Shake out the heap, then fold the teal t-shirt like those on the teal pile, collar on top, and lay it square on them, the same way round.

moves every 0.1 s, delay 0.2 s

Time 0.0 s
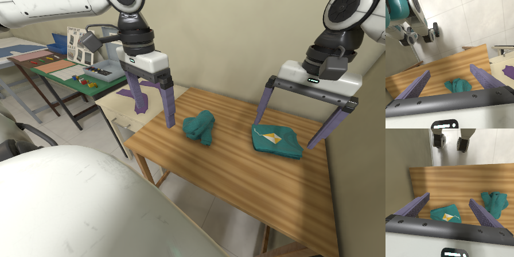C544 R561572320500600500424500565128e583515249 L472567334500600500424500565128e399507315 E540544

hold
B500500502
B501500507
B502500514
B502500521
B503500528
R499500500 L499500500 B504500534
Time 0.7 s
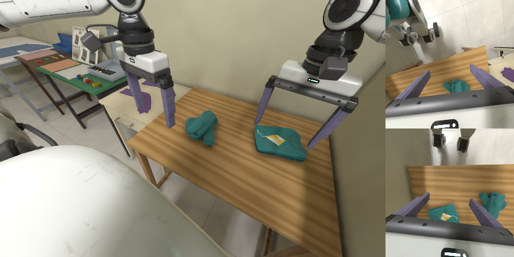C544 R561572320500600500424500565128e583515249 L471567334500600500424500565128e399507314 E540544

B504500541
B505500547
B506500552
R499500501 L499500500 B506501557
B506501563
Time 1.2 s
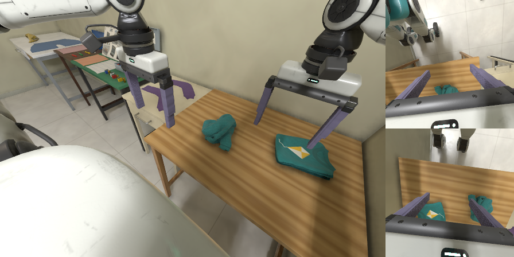C544 R561572320500600500424500565128e583515249 L471567334500600500424500565128e399508315 E540544

B507501567
B508500571
B508500575
B508500578
B508501580
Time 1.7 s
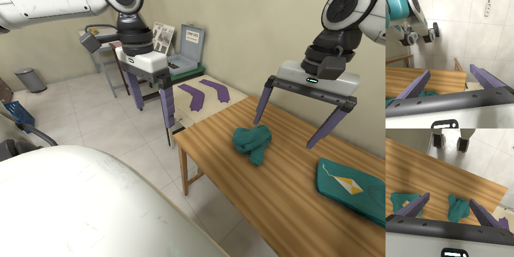C544 R561572320500600500424500565128e582515249 L471567334500600500424500565128e399508314 E540544

B509501581
B509501583
B509501584
B509501584
B509500583
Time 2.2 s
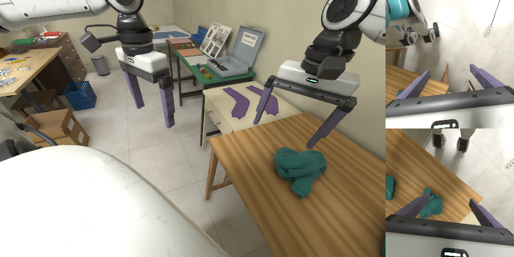C544 R561572320500600500424500565128e582515249 L471567334500600500424500565128e399508314 E540544

B508500582
B508501580
B508501578
B508501576
B508500572
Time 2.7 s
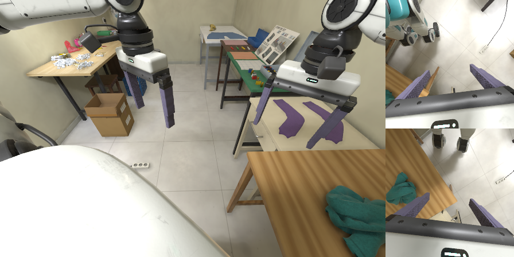C544 R561572320500600500424500565128e583515246 L471567334500600500424500565128e402508317 E540544

B508500568
B507500564
B506501559
B505501554
B505500548
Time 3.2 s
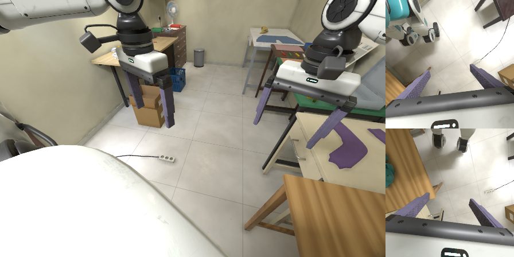C544 R561572320500600500424500565128e582515249 L471567334500600500424500565128e399508314 E540544

B505500543
R501500499 B504500536
L501500500 B503500530
B502500523
R501500500 B502500516
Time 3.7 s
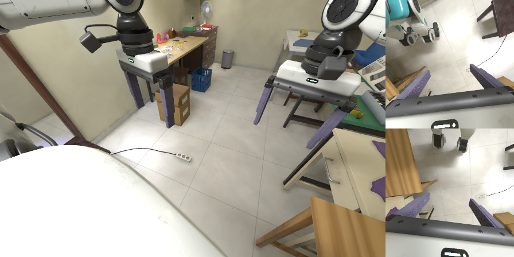C544 R561572320500600500424500565128e583515249 L471567334500600500424500565128e399508314 E540544

R501500500 L501500500 B501500509
B502500503
B510500500
B524500499
B537500500
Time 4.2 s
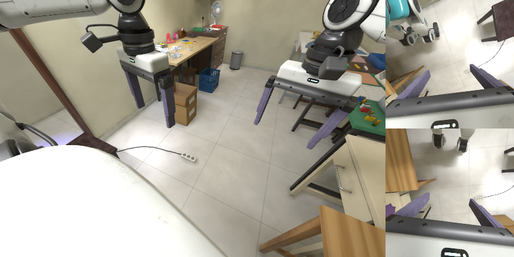C543 R561571320500600500424500565128e583515248 L472567334500600500424500565128e399507314 E540544

B548500500
B556500500
B561500500
B562500501
B559500501
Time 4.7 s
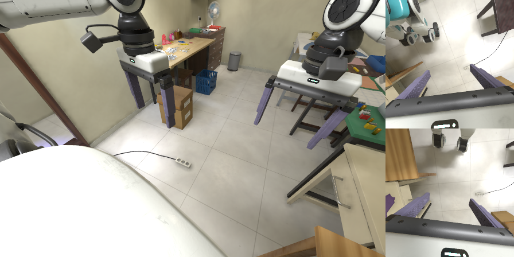C544 R561572320500600500424500565128e581515246 L472567334500600500424500565128e397507312 E540544

B554500500
B545500500
B534500500
B520500500
B507500499
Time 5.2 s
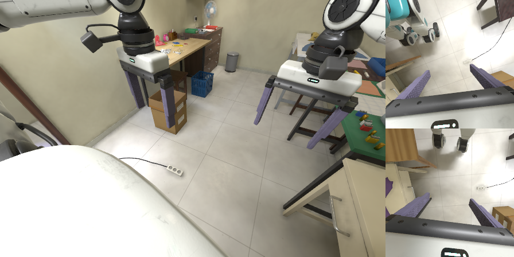C544 R561572320500600500424500565128e582515248 L471567334500600500424500565128e399507314 E540544

B500500496
B499500489
B500500480
B500500472
R502500499 L501500500 B500500465
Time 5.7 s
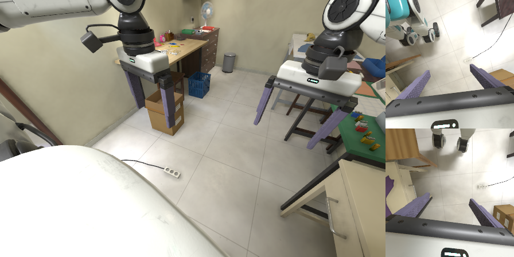C544 R561572320500600500424500565128e583515249 L472567334500600500424500565128e400507314 E540544

B501500459
B501500452
B500500446
B500500440
B500500435
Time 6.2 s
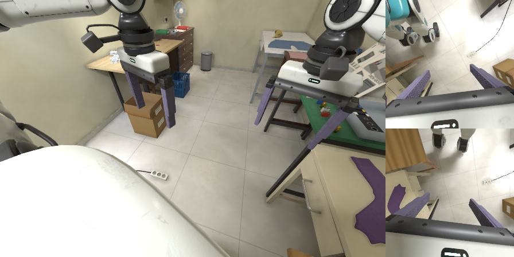C544 R561572319500600500424500565128e583515248 L472567334500600500424500565128e400507314 E540544

R501500500 L501500500 B500500430
B500500426
B500500423
B500500421
B500500419
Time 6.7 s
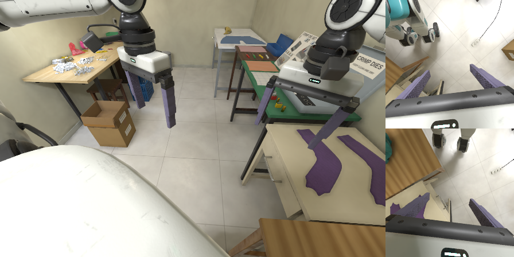C544 R562572320500600500424500565128e583515248 L472567334500600500424500565128e400507315 E540544

B500500417
B500500417
B500500418
B500500419
B500500420
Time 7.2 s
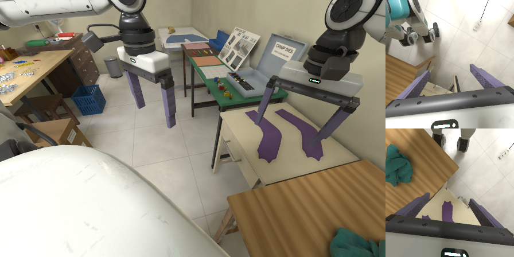C544 R562572320500600500424500565128e583515248 L472567334500600500424500565128e400507315 E540544

B500500423
B500500426
B500500430
B500500435
B500500441
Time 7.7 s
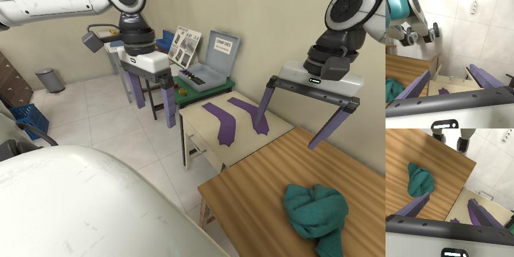C544 R562572320500600500424500565128e583515248 L472567334500600500424500565128e400507315 E540544

B500500446
R499500500 B500500452
B500500458
B500500466
L499500500 B500500473
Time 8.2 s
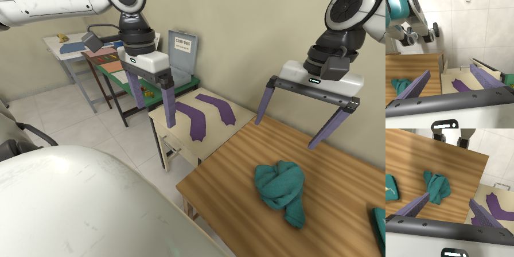C544 R561572320500600500424500565128e583515248 L472567334500600500424500565128e400507315 E540544

B500500481
B500500488
R499500501 L499500500
hold
hold
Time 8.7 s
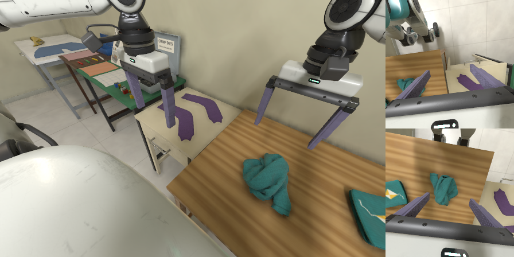C544 R561572320500600500424500565128e583515249 L472567334500600500424500565128e399507315 E540544

hold
hold
E497500
E479503
E449507
E416511
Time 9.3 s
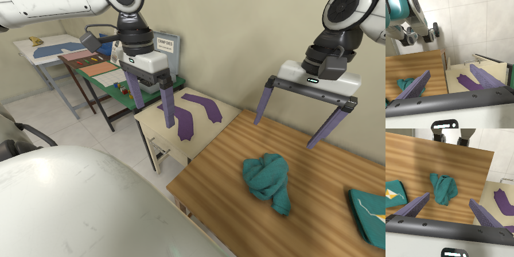C544 R559571321500600500422500563128e582515250 L469567334500600500422500563128e398507312 E539544

E391514
E383514
E394513
E422510
hold
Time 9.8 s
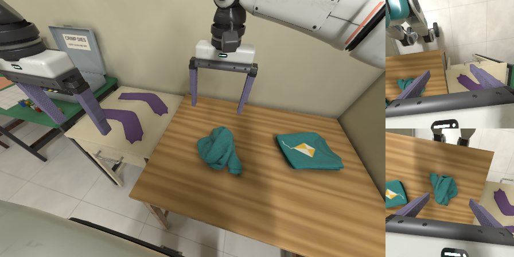C548 R499570340500600500401500511128e557514293 L417565301500600500401500511128e369506244 E506548

hold
hold
hold
hold
hold
hold
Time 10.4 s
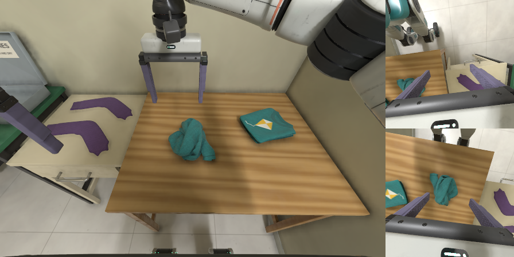C549 R488570339500600500400500500128e550513299 L410565292500600500400500500128e368505230 E500549

R504500500500495500497
R508501501500490500494
R510502501500488500500
R511503501500488500496
R511504501500487500500
R511505501500485500496
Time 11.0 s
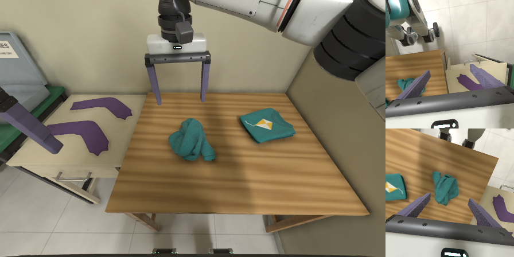C549 R492570340500600500401500484118e555514300 L410565292500600500400500500128e368505230 E500549

R511506501500485500500
R511507502500485500495
R512509502500484500500
R512511502500483500496
R511513502500483500500e510504501
